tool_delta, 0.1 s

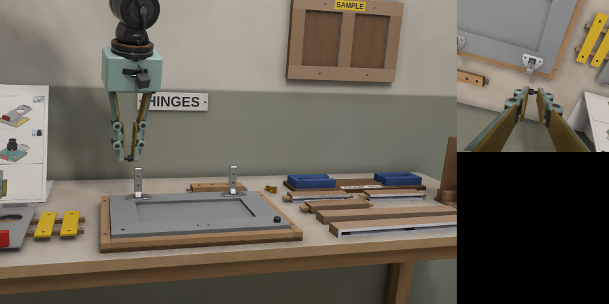R -228 248 1090, -9 97 25, -93 1 -38, 20. Camera 377, 1 21 98, 100 -5 0

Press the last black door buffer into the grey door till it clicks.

R520476449493500478480
